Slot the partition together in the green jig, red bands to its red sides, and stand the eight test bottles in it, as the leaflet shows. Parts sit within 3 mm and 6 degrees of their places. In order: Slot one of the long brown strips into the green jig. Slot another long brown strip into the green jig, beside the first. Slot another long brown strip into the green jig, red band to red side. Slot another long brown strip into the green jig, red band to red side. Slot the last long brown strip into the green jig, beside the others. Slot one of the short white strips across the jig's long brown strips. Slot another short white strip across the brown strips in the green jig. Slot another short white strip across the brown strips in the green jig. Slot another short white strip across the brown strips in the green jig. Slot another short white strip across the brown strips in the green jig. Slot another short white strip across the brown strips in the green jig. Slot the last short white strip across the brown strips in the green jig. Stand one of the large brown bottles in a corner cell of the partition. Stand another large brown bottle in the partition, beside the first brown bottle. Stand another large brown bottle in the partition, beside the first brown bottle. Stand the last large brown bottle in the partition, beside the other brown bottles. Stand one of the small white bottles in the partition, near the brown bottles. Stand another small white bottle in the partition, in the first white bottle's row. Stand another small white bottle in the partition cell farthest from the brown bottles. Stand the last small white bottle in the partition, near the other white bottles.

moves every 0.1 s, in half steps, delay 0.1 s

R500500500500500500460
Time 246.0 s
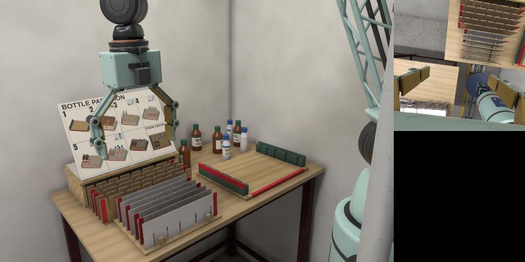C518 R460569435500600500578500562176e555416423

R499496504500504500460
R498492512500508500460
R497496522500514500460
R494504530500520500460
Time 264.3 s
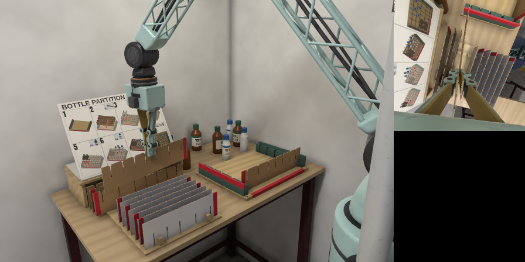C518 R455600514500600501575501434001e530437467

R580486533499438496500
R582488534499438496500
R582490534501436496500
R581492535501436496500
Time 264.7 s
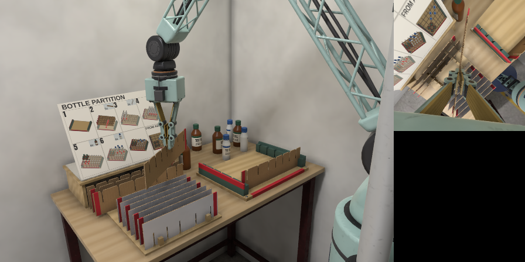C518 R472597521499600500597501475001e541432469

R580494533502436494500
R580496533502436494500
R580494533501438496500
R582494534501438496500
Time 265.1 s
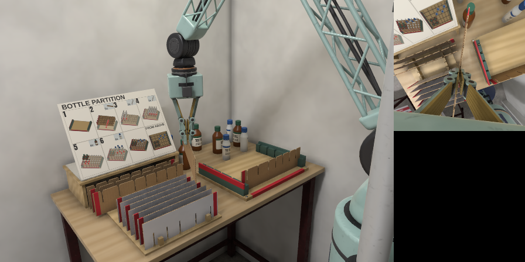C518 R488596528500600501598500522001e551428471

R582498534502436494500
R580500533502436494500
R580498533500436494500
R582500534500438494500
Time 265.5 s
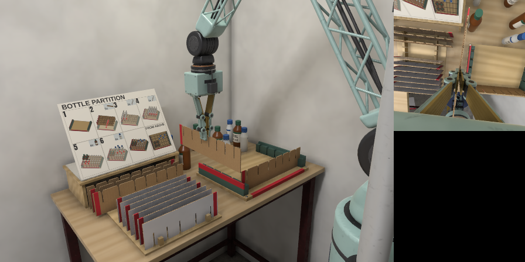C518 R506595535500600501577499564001e560425473

R581502535501438496500
R581502535501436496500
R582504534502436494500
R580504533502436494500
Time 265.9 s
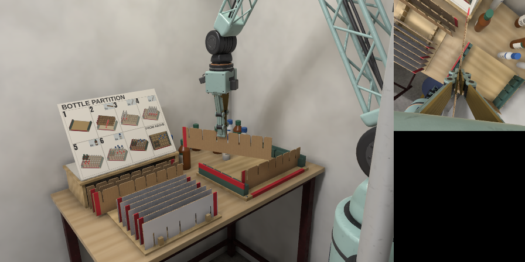C518 R523595541500600501540499592001e569423476

R580506533502436494500
R582506534500436494500
R580510533500438494500
R579512535500438494500
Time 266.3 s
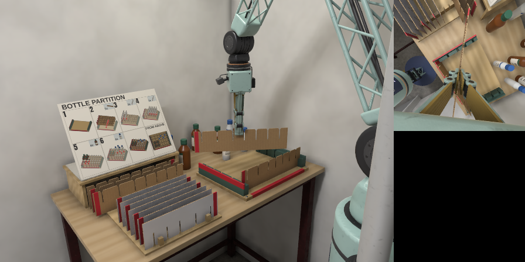C518 R540596548501600502493498600001e577423479

R579516535501438496500
R576524532501442496500
R567532527502448494500
R540544518502468494500
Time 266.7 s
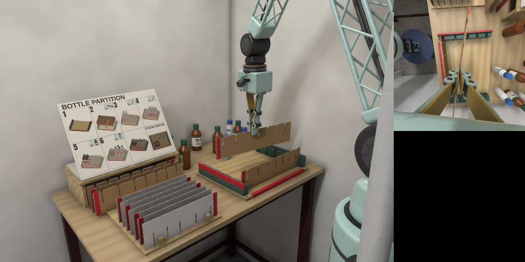C518 R556599555501600502451499587001e583424485

R518552508501486496500
R503550503501496496500
R500538500
R498522499
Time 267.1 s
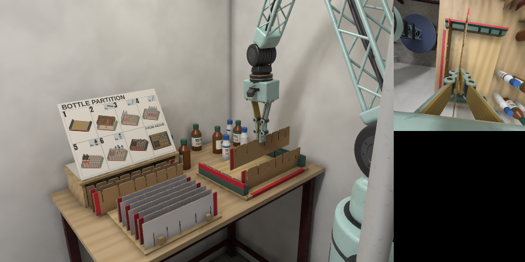C518 R562609558503600502438501578001e583428493

hold
hold
hold
hold
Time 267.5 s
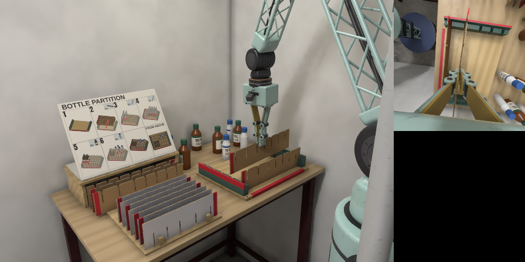C518 R562612557504600502438500578001e582429495

R500508500
R500518500
R499522502
R500522500
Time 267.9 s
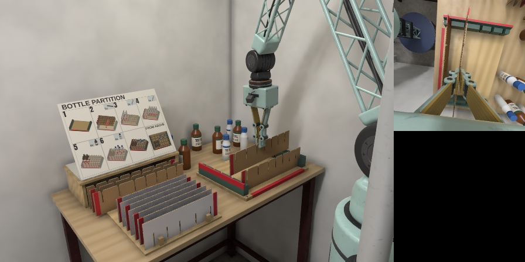C518 R562614557504600502438500578001e581430496

R499520497
R497522497502500501500
R497522497
R498524499
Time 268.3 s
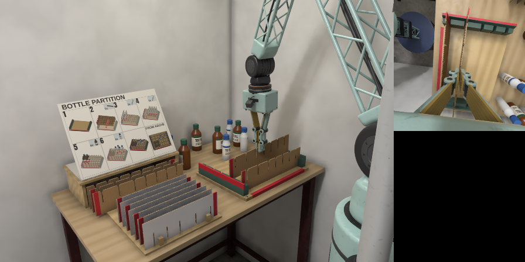C518 R561619557504600503438500578001e580432499

R502526501499500502500
R503528503497500503500
R503528503496500505500
R503526503496500505500
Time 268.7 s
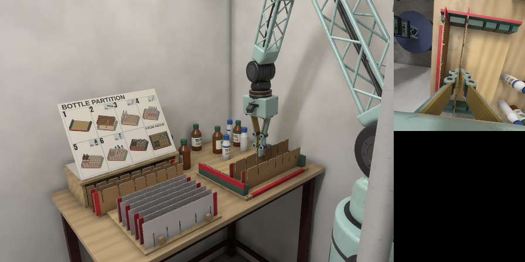C518 R562624557502600502438500578001e579435503

R504518501
R502510501
R500504500
hold
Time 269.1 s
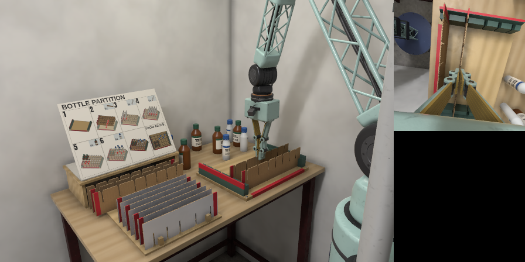C518 R562628558500600500438500578001e580438507

hold
hold
R500502500500500500510
R500502500500500500506
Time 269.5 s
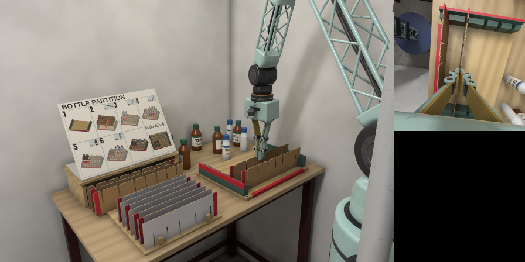C518 R562628558500600500438500578001e579438508

hold
hold
hold
hold
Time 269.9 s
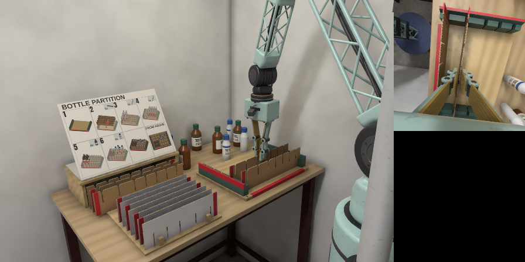C518 R562628558500600500438500578012e579438508

hold
hold
R500480500
R498460499
R491446495
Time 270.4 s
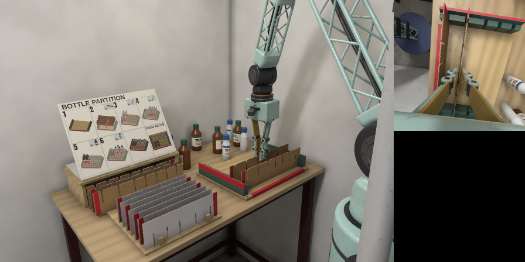C518 R562627558500600500438500578012e580437507

R477452492
R447464482
R417476470
R398488464
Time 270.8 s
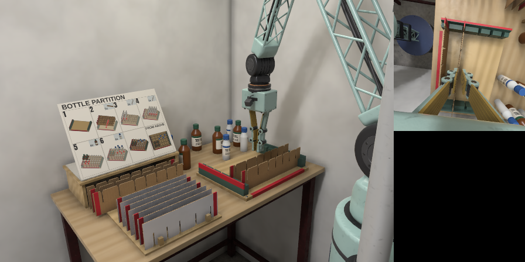C518 R557617556500600501438499578012e579432498

R393492462
R391496461
R391498461
R391500461
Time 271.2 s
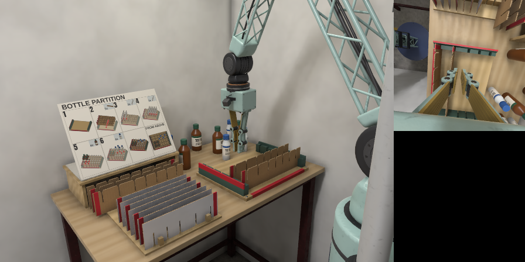C518 R535615548502600501438500578012e567432492

R391500459
R391500459
R391500459496502505500
R391498461
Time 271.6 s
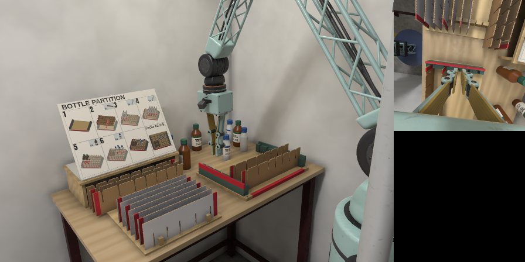C518 R512614540502600501438501578012e554434486

R391498461
R391498459
R391500461
R391500461
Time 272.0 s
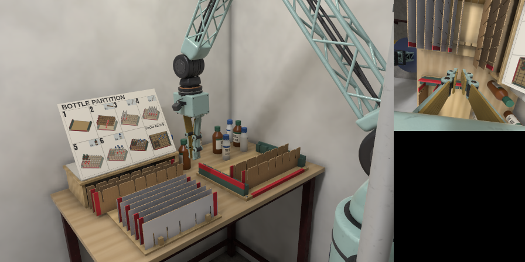C518 R489614532502600500438501579012e542437481

R391500461
R391500459
R391500461
R391502461
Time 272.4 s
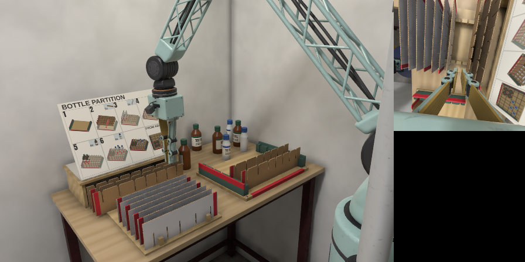C518 R467613524502600500438501579012e529442476

R394508463
R411518468
R432530475
R462536487
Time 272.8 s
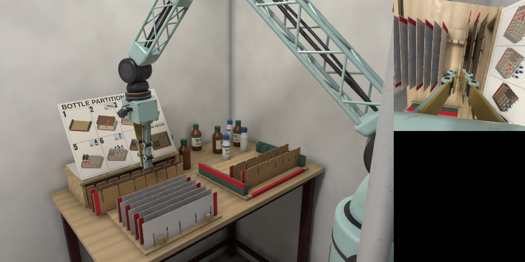C518 R446615516502600500438501579012e517449472

R485534495
R497522501
hold
R502500501
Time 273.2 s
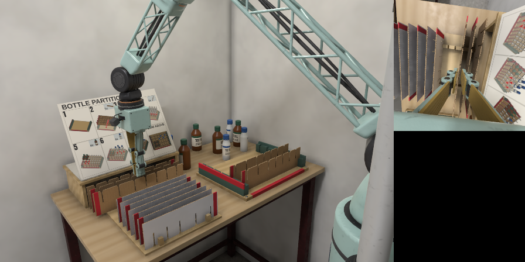C518 R440621515501600500438501579012e512453473

hold
hold
hold
R500512500
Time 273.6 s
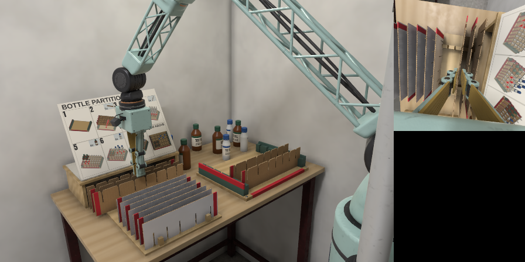C518 R441621515500600500438500579012e513453473

R500524500
R500532500
R500528500
R500524500
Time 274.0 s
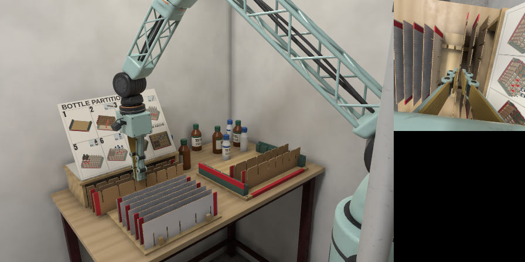C518 R441626515500600499438501579012e511455474

R500520500
R500510500
hold
R500500500
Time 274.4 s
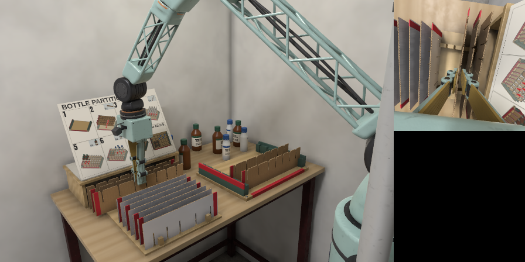C518 R441629515500600499438501579012e509457475

R500500500502500501488
hold
hold
hold
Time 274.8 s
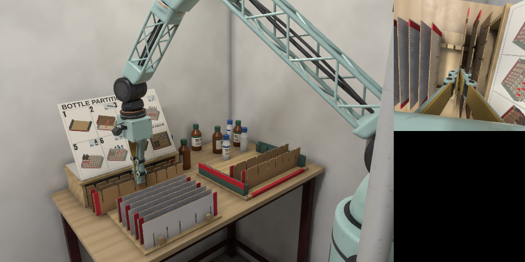C518 R441629515500600500438500579002e509457475

hold
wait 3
R500488500
R500474500
R500466500
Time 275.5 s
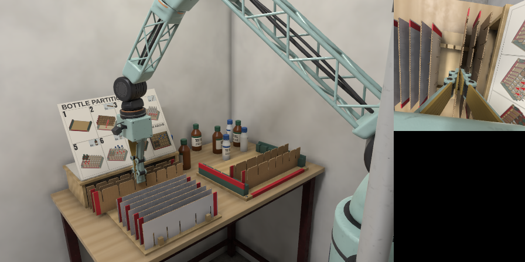C518 R441628515500600500438500579001e509457475

R500464500
R500454500
R500436500
R500424500
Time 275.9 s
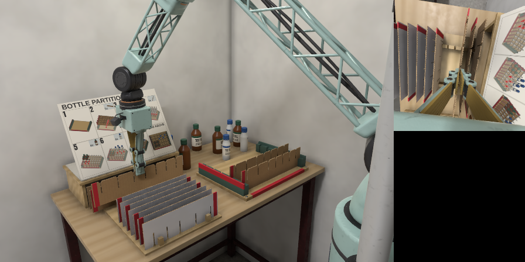C518 R441619515499600501438499579001e513452473

R503422503
R518434508
R538452519
R566472535
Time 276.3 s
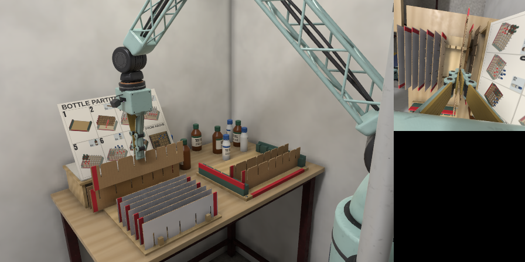C518 R443604516499600501438499579001e521444469

R590484547
R603492551499500497500
R605494552
R605498552502500494500
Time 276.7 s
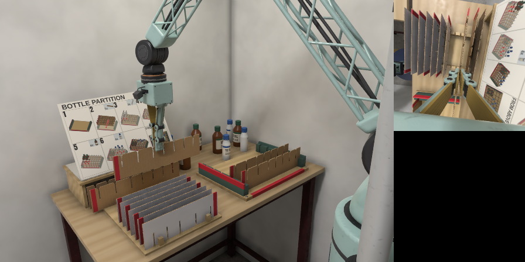C518 R462600525499600500438499579001e532438472

R602498553
R603498551
R605498552502500494500
R605498552
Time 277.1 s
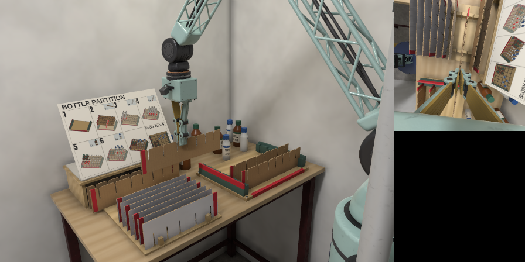C518 R484600536499600500438500579001e544434477

R605500552
R604500554
R605498552504500495500
R602498553
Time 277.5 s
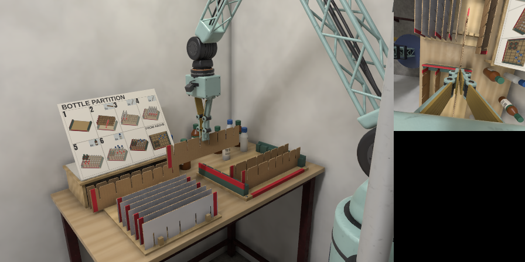C518 R505600547500600500438500579001e556431482

R603498551
R602500553502500494500
R605498552
R605500552502500494500
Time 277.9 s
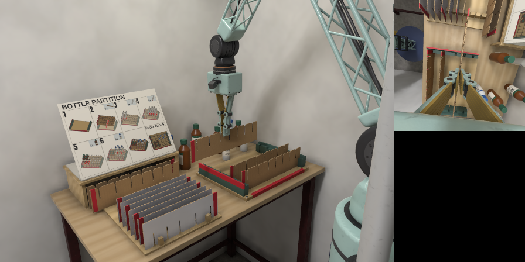C518 R527599557500600501438499578001e567429487

R603502551
R592512548
R577524541504500495500
R549540525
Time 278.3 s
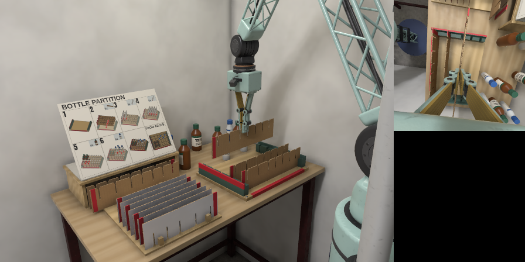C518 R547601567501600501438500579001e578429492

R521550511
R503548503502500494500
R497538501
R498522499
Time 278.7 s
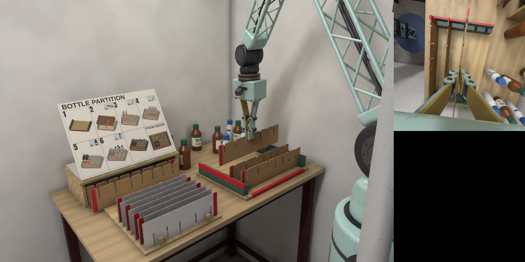C518 R552610570503600502438501578001e578433499

R500510500
hold
hold
hold
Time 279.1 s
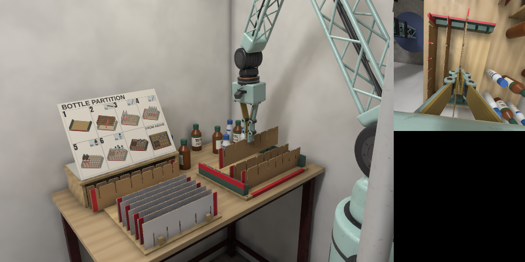C518 R552612570503600502438500578001e577434501

R500508500
R500518500
R500522500
R500522500
R497522497
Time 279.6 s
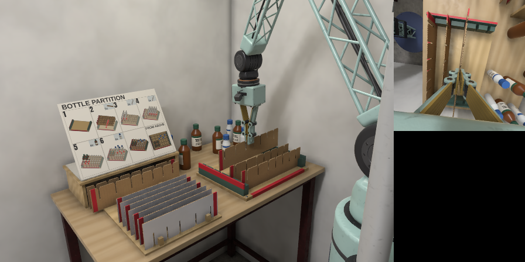C518 R552615570504600502438501578001e576436503

R495522496
R497520497
R500522500
R501528503499500502500
